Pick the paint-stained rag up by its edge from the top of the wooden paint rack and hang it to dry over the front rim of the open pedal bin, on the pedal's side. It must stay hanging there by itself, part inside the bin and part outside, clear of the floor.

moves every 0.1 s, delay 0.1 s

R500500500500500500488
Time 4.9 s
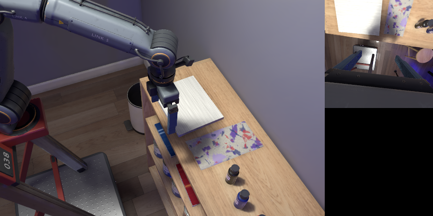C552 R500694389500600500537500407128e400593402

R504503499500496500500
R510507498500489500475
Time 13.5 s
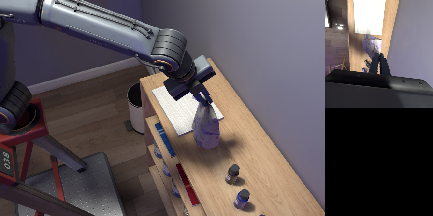C552 R535676389544588517582453533007e402594399

hold
hold
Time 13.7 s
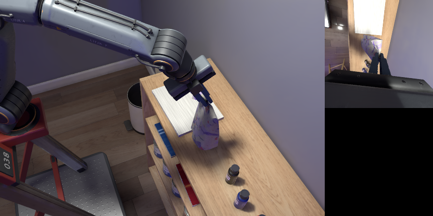C552 R535676389544588517582453533007e402594399

hold
hold
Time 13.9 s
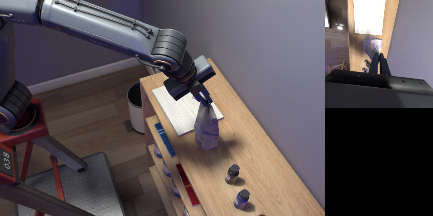C552 R535676389544588517582453533007e402594399

hold
hold
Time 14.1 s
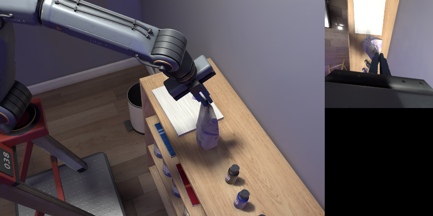C552 R535676389544588517582453533007e402594399

hold
hold
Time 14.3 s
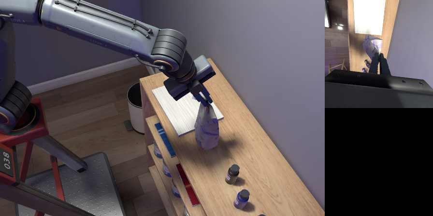C552 R535676389544588517582453533007e402594399

hold
hold
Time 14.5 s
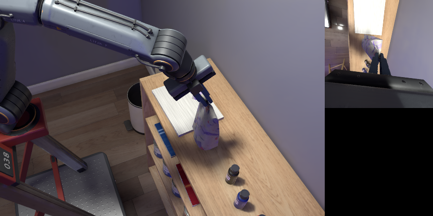C552 R535676389544588517582453533007e402594399

hold
hold
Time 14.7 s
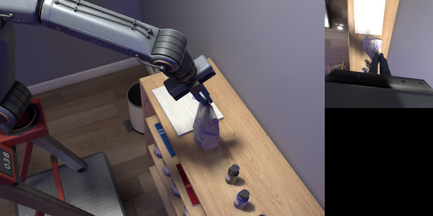C552 R535676389544588517582453533007e402594399

hold
hold
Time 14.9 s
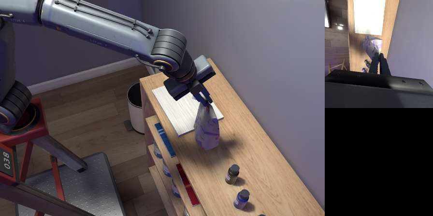C552 R535676389544588517582453533007e402594399

hold
hold
hold
